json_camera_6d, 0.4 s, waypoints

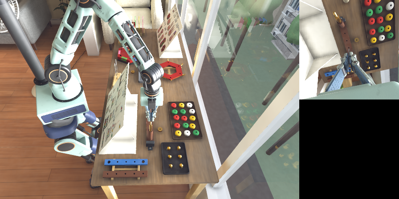R 6 87 918, -2 66 75, 100 -1 3, 4. Base. Camera 921, 2 -66 -75
{"arm": {"position": [0.006, 0.087, 0.918], "rotation": [-0.029, -0.753, 0.657, 0.999, -0.012, 0.031], "gripper": 0.004}, "base": [0.000, 0.000, 0.000]}

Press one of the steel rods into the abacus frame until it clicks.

{"arm": {"position": [0.005, 0.089, 0.920], "rotation": [-0.027, -0.755, 0.656, 0.999, -0.003, 0.038], "gripper": 0.000}, "base": [0.000, 0.000, 0.000]}
